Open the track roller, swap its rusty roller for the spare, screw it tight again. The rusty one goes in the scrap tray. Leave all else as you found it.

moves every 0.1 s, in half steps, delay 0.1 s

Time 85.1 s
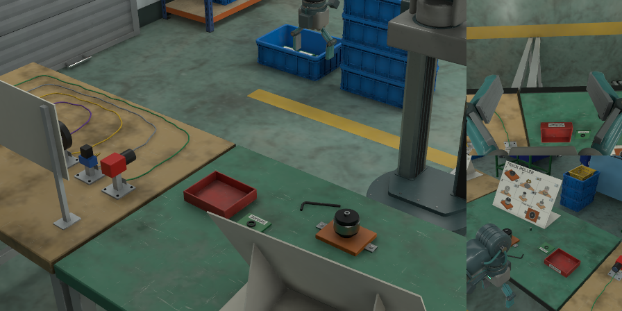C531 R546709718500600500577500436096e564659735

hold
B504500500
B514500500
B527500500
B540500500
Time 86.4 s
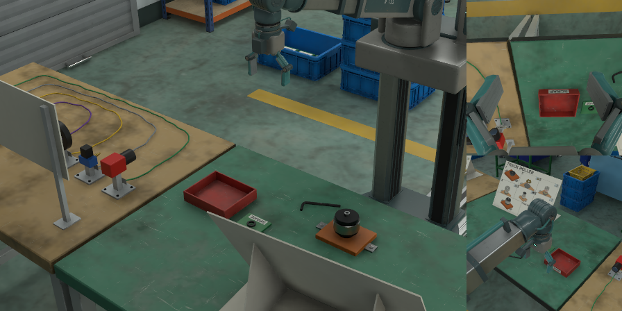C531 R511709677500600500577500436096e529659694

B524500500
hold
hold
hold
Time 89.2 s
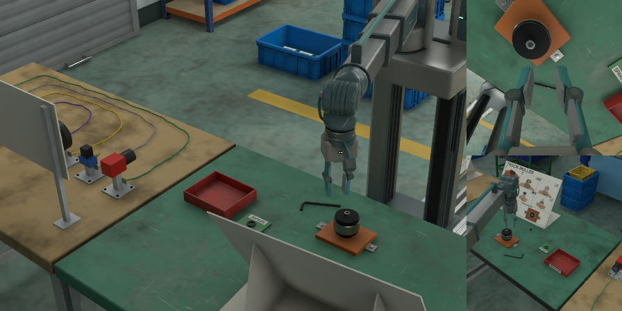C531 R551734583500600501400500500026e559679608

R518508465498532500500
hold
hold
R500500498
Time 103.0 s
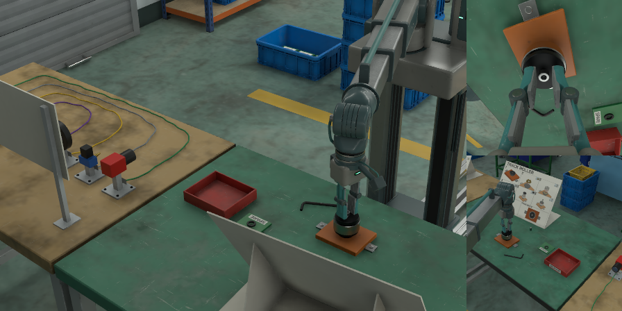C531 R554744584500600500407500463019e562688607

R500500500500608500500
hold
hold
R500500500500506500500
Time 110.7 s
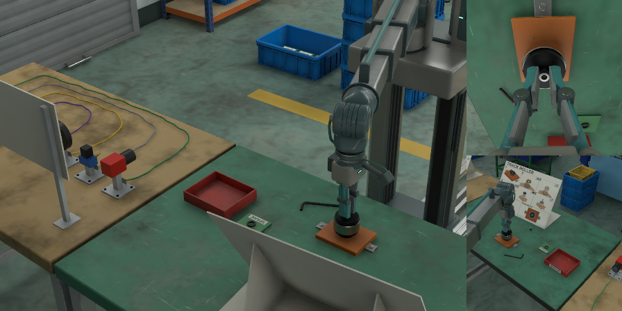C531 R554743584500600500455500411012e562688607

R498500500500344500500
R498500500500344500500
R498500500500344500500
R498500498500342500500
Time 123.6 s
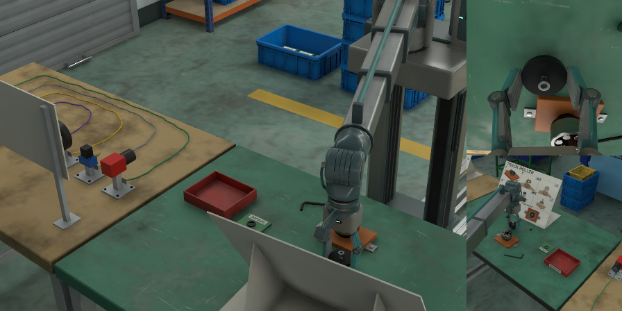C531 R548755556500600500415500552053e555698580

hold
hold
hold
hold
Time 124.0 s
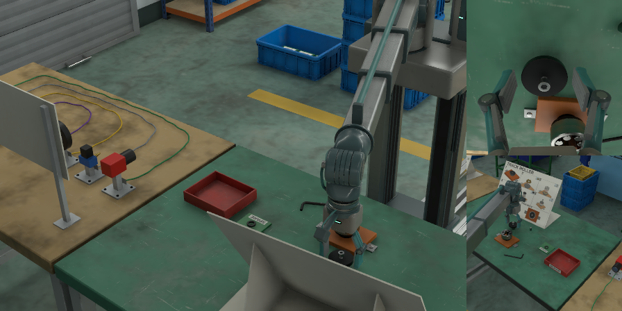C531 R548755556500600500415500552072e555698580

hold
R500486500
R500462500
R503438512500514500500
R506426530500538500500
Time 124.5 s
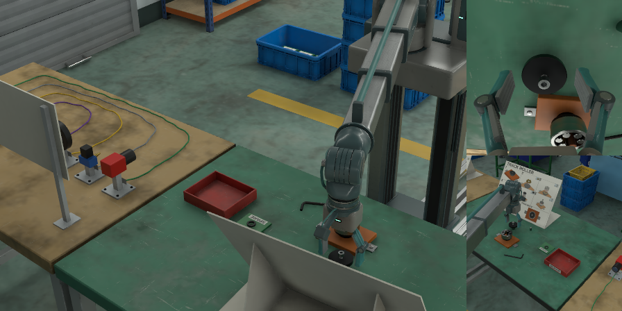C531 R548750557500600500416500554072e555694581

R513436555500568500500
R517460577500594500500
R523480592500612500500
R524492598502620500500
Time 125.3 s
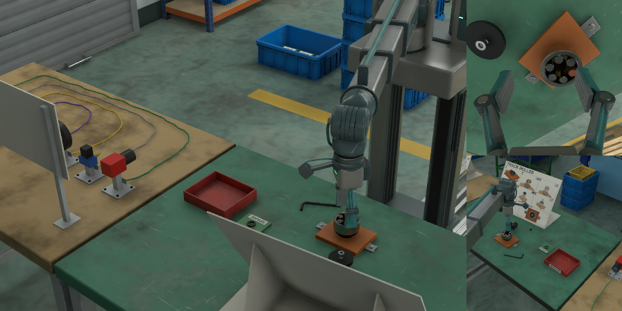C531 R553743581500600500502500600072e561688606

R503550514
R500542502
R500526500500502500477
hold
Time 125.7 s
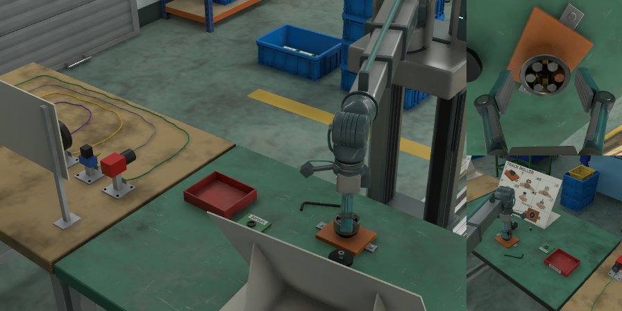C531 R554751584500600500515500599071e562694607

R500504500500500500500
hold
hold
hold
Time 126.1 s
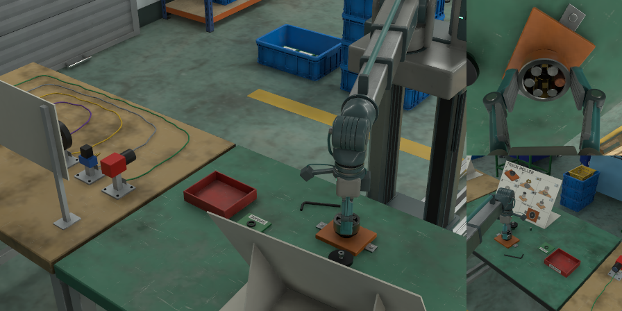C531 R554751584500600500515500599059e562695607

hold
hold
R500490500
R500476500
R500454500
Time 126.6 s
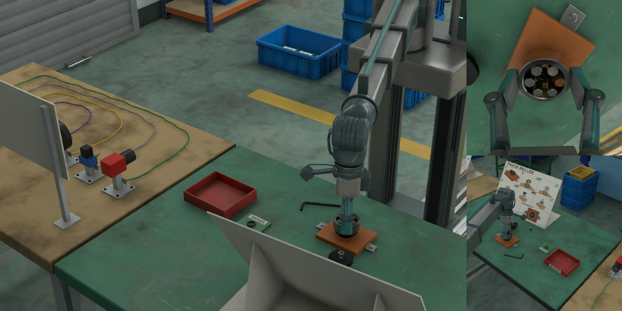C531 R554750584500600500515500599059e562694607

R506440504
R525444526
R551460549
R580486577
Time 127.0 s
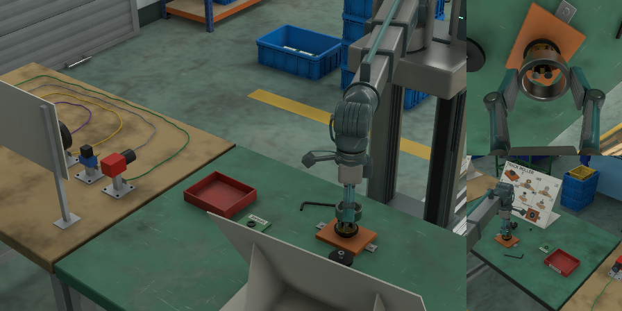C531 R557742587500600500515500599059e565686611

R593512592
R579548579
R557578555
R528584528
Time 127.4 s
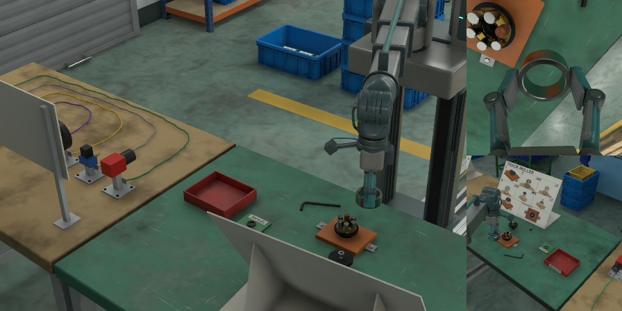C531 R571747600500600500515500599059e577692624

R511572511
R504550502
R502534500
R500520500
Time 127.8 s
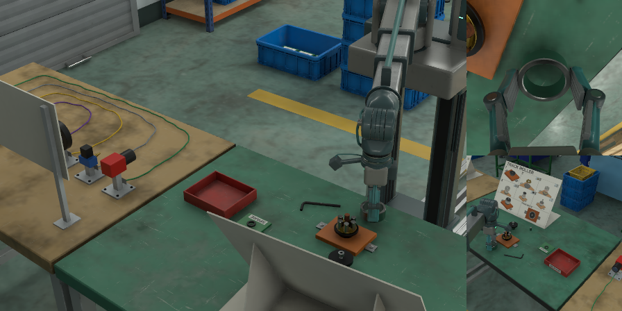C531 R572758601500600500515500599059e578701625

hold
hold
R500502500500500500515
hold
hold
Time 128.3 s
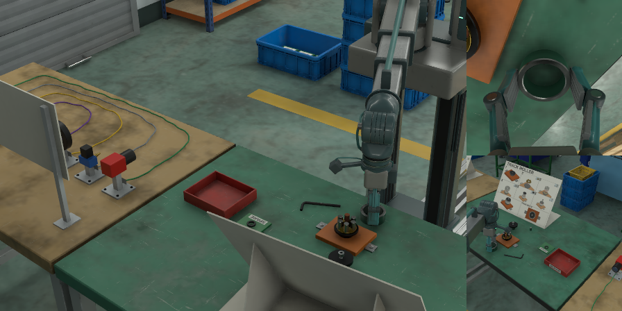C531 R572759601500600500515500599059e578701625

hold
hold
hold
R500496500
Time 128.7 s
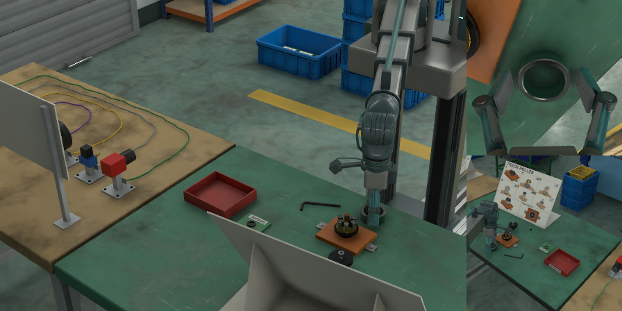C531 R572759601500600500515500599074e578702625

R500476500
R498448500500500502460
R490420493503500512460
R477406483506500528460
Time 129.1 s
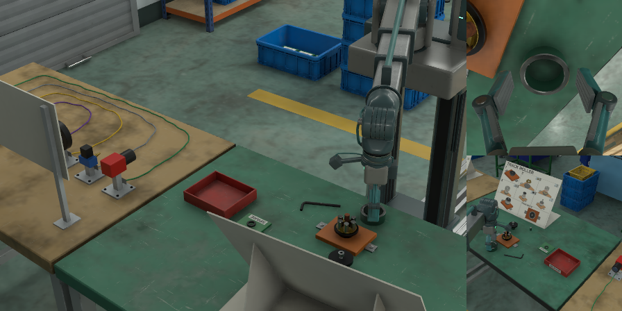C531 R571752601498600500515500599072e579696625

R454416463512502561460
R433434446517504589460
R422452437518504603470
R426466437516504601500
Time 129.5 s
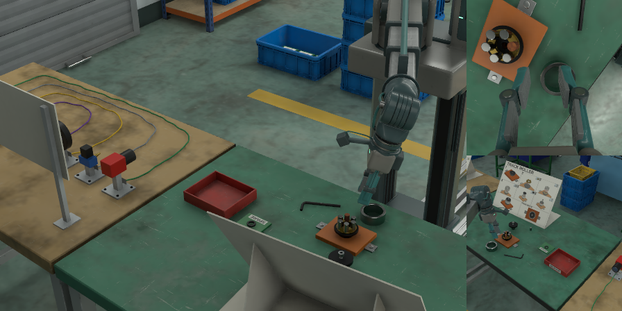C531 R562740594459591508517499599020e590690614

R447494455512502575500
R470520472505500546500
R487528489
hold
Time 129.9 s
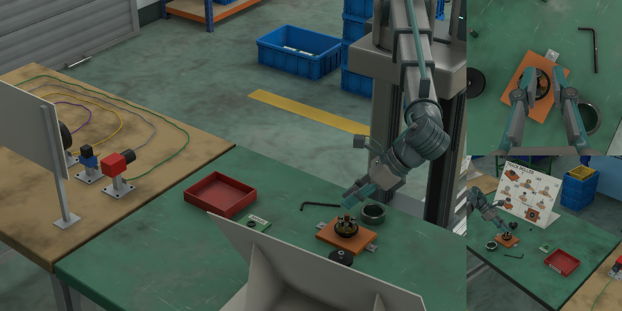C531 R555741588431572512518500598019e597700606

hold
R500502500
hold
hold
R500514500
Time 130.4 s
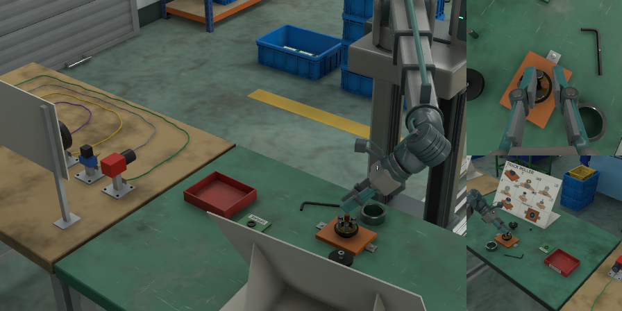C531 R555742588431571512518500598019e598701606

R500526500
R500534500
R500530498
hold
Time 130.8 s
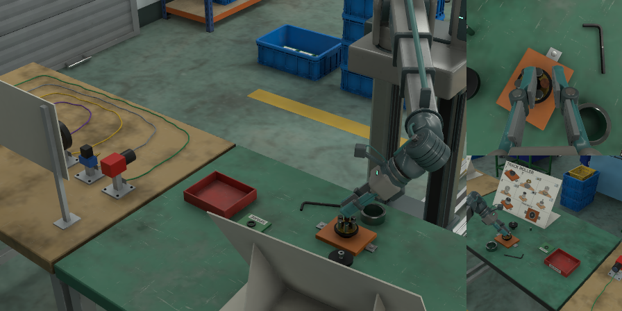C531 R555747588431571512518500598019e598705606

R500508500
R500502500
R500500500500500500481
R500500500
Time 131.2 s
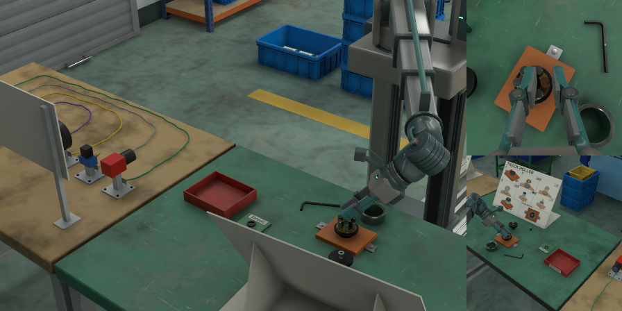C531 R555748588431571512518500598019e598706606

hold
hold
hold
hold
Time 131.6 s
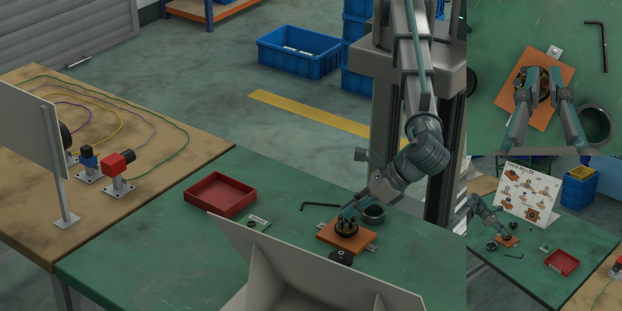C531 R555748588431571512518500598011e598706606

hold
hold
R500490500
R500476500
R498452500
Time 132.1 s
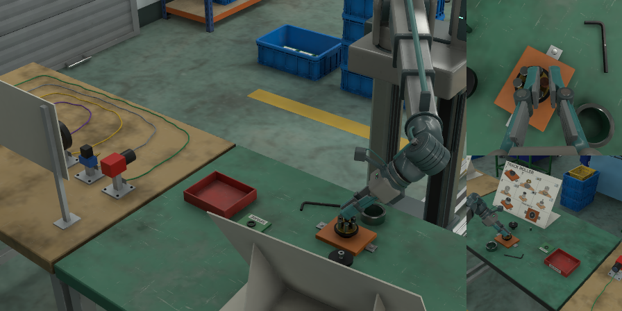C531 R555746588431571512518500598011e598705606

R492438504
R463442520
R428460538
R397480554
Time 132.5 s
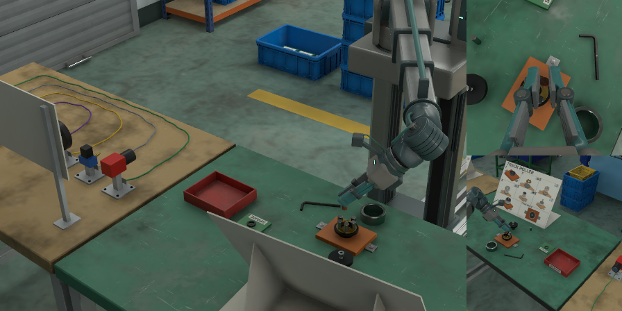C531 R550737590431571512518500598011e593697608

R378496561500500498500
R372502564
R370506566
R370506568
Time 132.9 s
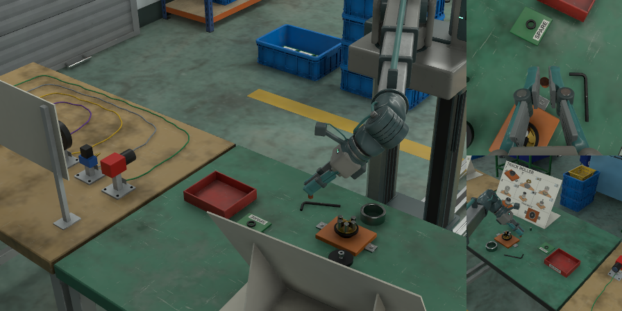C531 R530737600432572512518500598011e575696618

R370506568
R370506568
R368506566
R368506566500500502500
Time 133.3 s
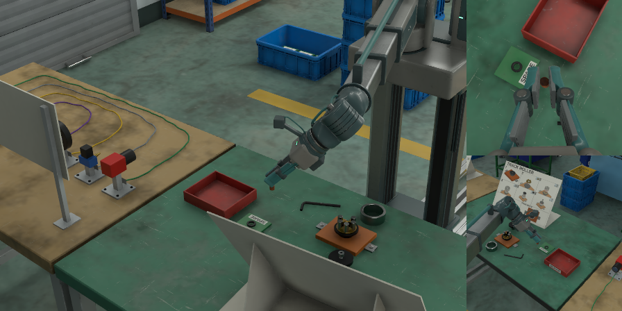C531 R508738612432572512518500598011e556697628

R370506566
R374508565
R384510561502500502500
R415524543
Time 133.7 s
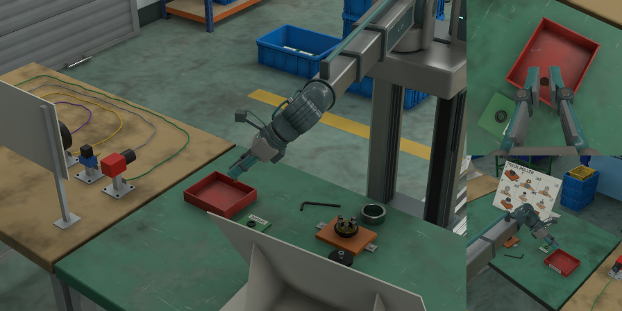C531 R486739622431571512518500598011e538698637

R450536525
R481532511500500502500
R494518504
hold
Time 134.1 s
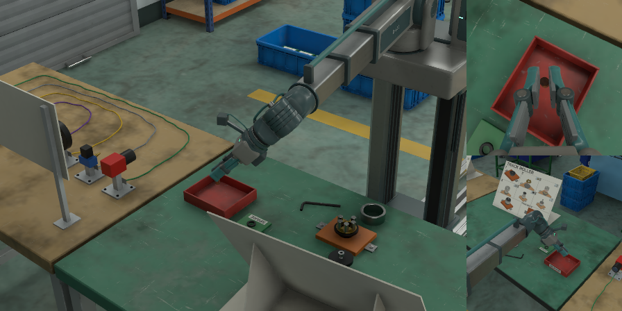C531 R480744626430571512517500598011e533703640

hold
hold
R500520500
R500538500
R500550500
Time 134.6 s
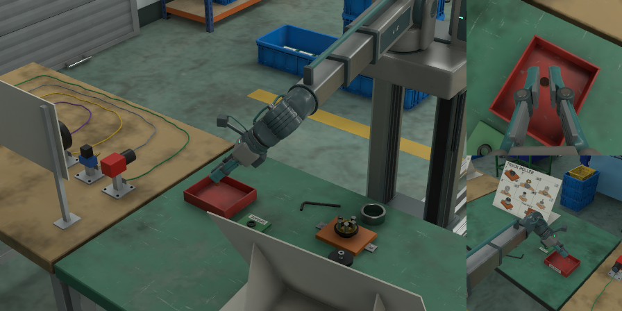C531 R480747626430571513518500598011e533705640

R500548500
R500538500
R500530500
hold
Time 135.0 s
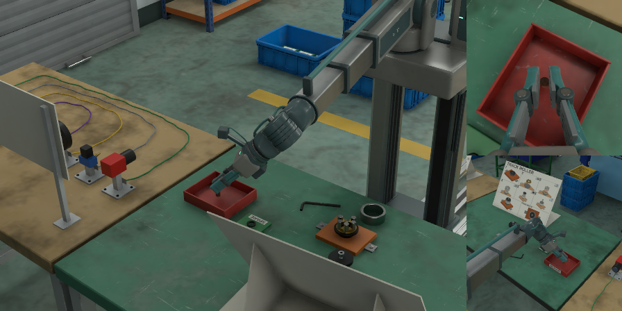C531 R480754626430571512518500598011e533711640

R500508500
hold
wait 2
R500502500500500500511
hold
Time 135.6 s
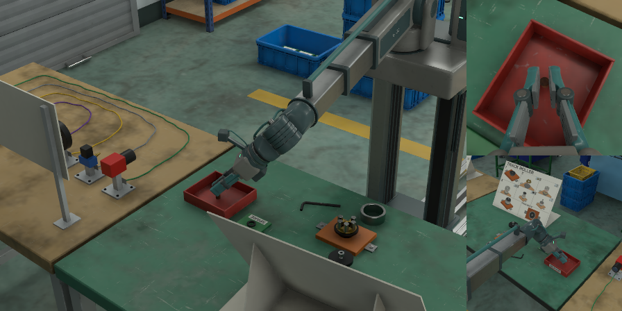C531 R480755626430571512518500598011e533712640

hold
hold
R500494500
R500474500
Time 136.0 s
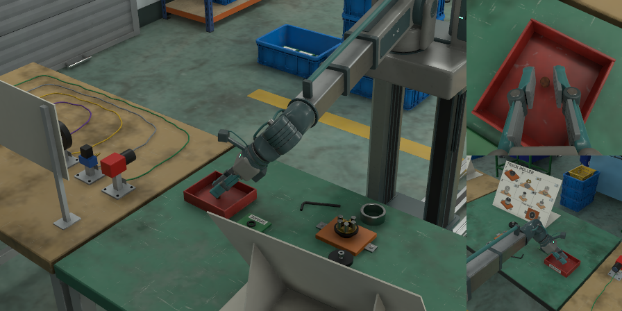C531 R480755626430571512518500598022e533712640

R502450496
R516432475
R533430448
R551450415500498500500
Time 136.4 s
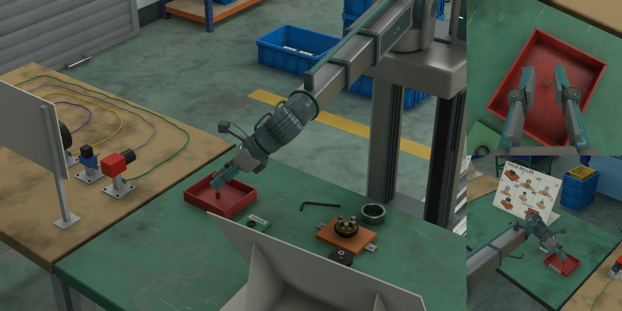C531 R482746622430571512517500598022e534704637

R567472392
R573490378500498498500
R578498372
R580500371
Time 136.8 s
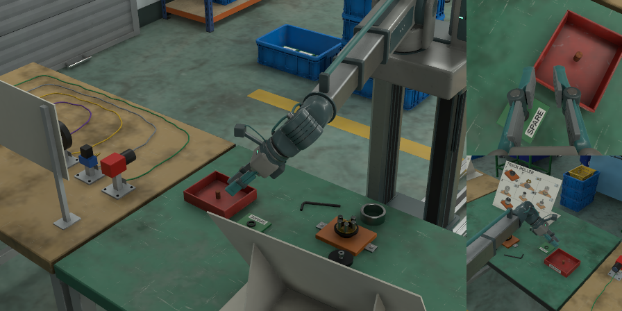C531 R493742604431571512517500599022e544701619

R580500371
R580498371
R578498370
R578498370500502500500
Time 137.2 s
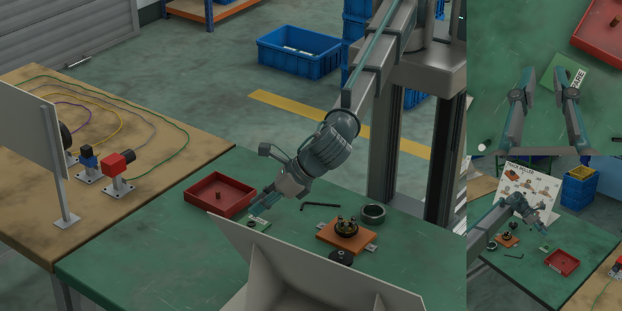C531 R507742582431571512517500599022e555701599

R578502372
R573510384
R562522400500502502500
R542538432
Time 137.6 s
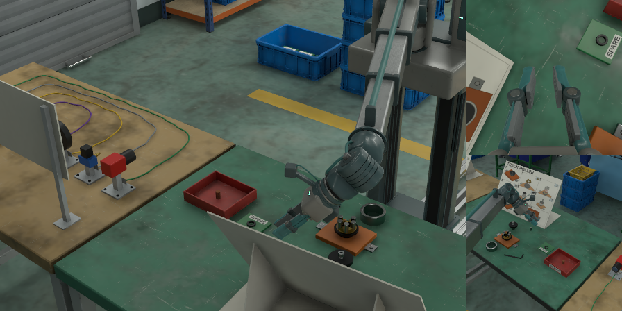C531 R519743562431571513518500598022e565702579

R520548465
R509540488
R502524498
hold
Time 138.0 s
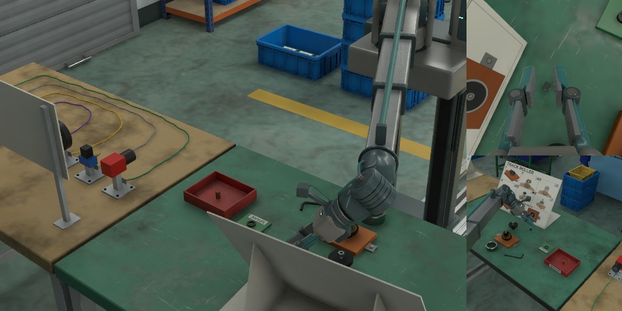C531 R522750558430570513518500598022e568708575

hold
hold
R502514502500500498497
R504528502
R502536502
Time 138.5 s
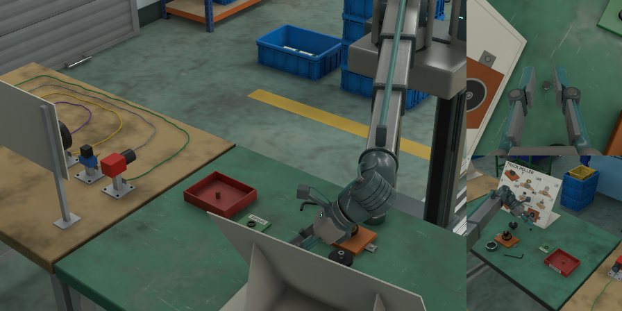C531 R522751558430571513518500598022e568710575

R502532502
R500520500
hold
R500502500
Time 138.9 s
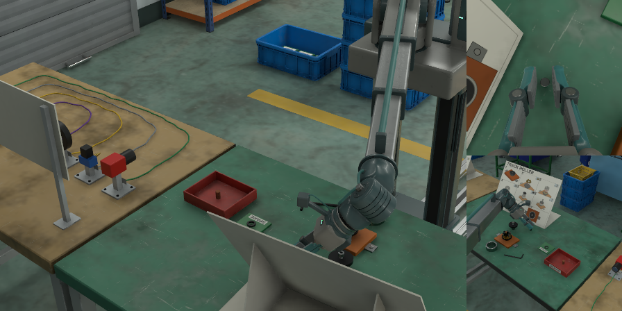C531 R522756558431571513518500598019e568713575

R500500500500500500481
hold
hold
hold
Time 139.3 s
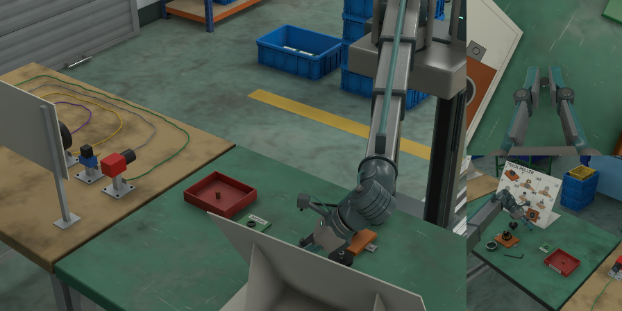C531 R522756558431571513518500598011e568713575

hold
hold
R500484500
R500464500
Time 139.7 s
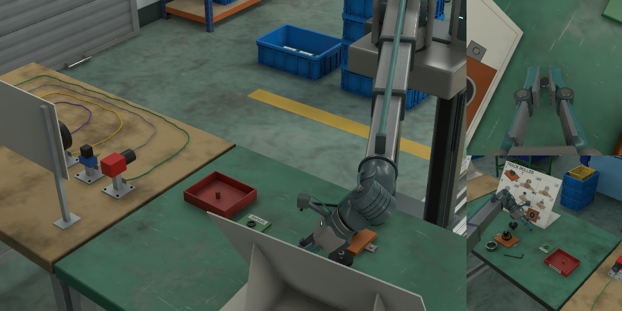C531 R522756558431571513518500598010e568713575

R502432502
R506412506
R530410528
R557424551
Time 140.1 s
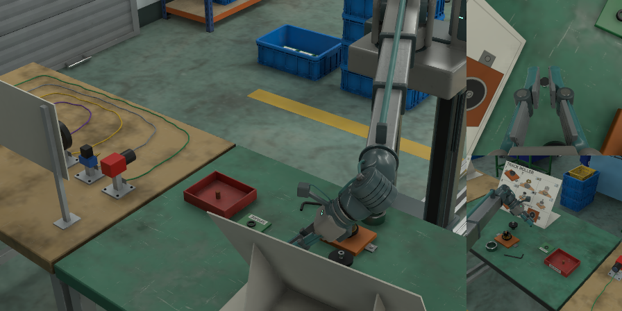C531 R523745559431571513518500598010e569702576

R584452575
R599474588
R607490595
R606496597
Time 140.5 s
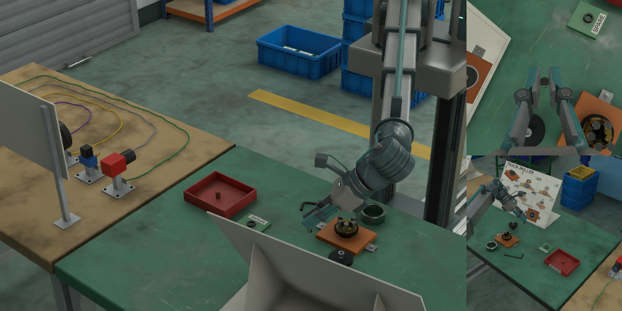C531 R536737571431571513518500598010e583696590

R599498590
R586502577
R559518554
R534536530
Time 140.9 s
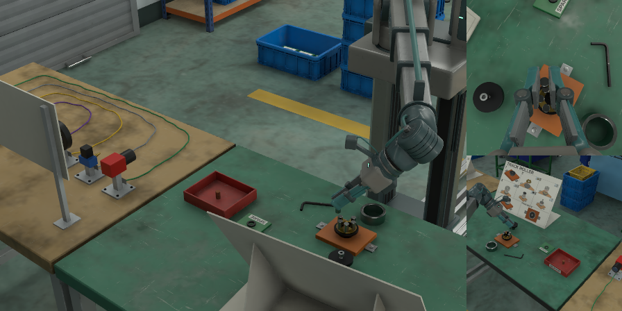C531 R552736585430571513518500598010e596697604

R515548513
R506550502
R500534500
R500518500
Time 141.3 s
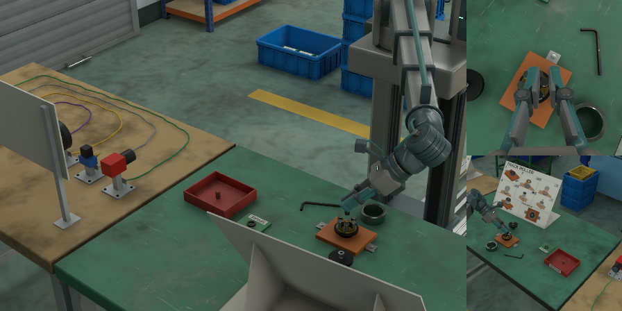C531 R555744588431571513518500598010e598703605

hold
hold
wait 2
R500502500
R500504500
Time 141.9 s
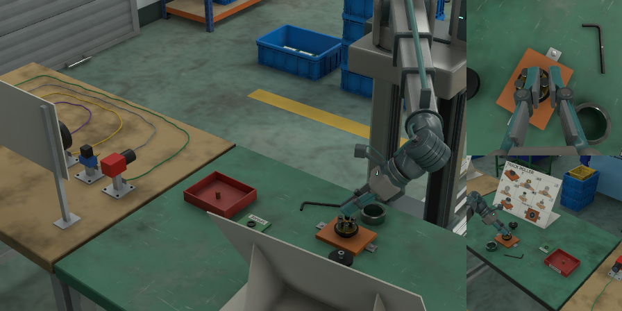C531 R555745588431571513518500598010e598704605

R500506500
R500506500
R500506500
R500506500
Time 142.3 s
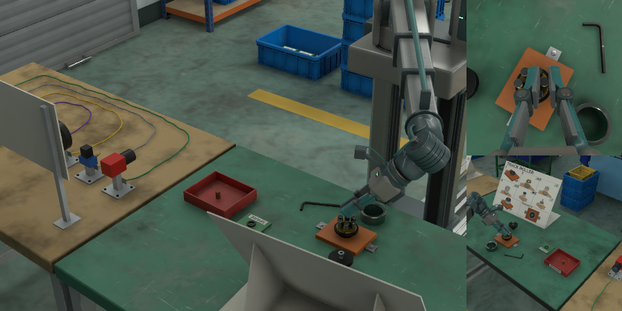C531 R555746588431571513518500598010e598705605

R500506500
R500506500
R500506500
R500506500
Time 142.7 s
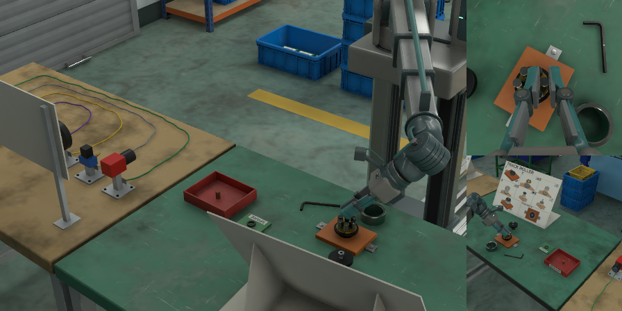C531 R555747588431571513518500598010e598706605

hold
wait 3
R500502500500500500510
R500502500500500500508
hold
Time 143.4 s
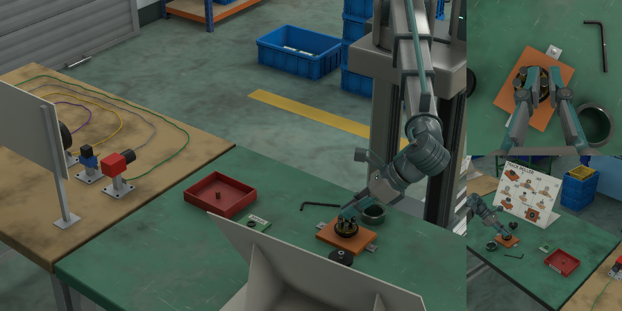C531 R555748588431571513518500598011e598706605

hold
hold
hold
R498496500
R500482500
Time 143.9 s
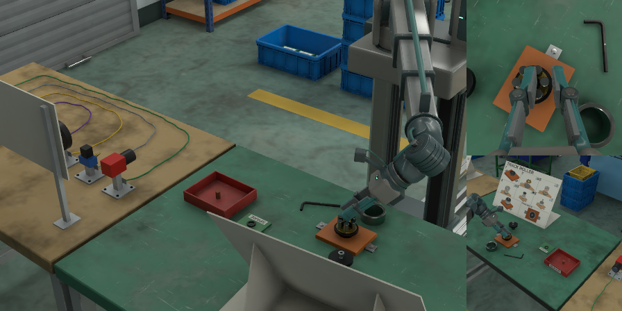C531 R555748588431571513518500598019e598706605

R502466502502498498540
R510454509509486485540
R521452517518472467540
R532470528529450448540
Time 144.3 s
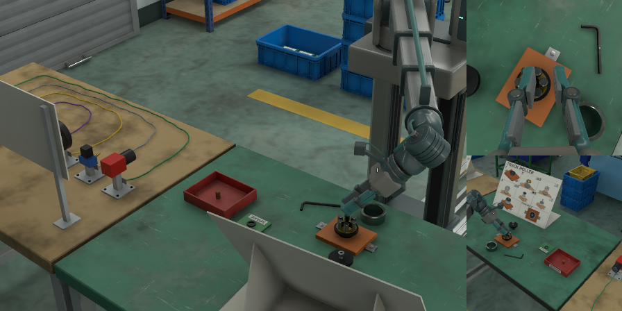C531 R556742589435575512512494599032e597699607

R546490537534430432540
R554506543533414422530
R555512545525406419500
R558516544515402421500
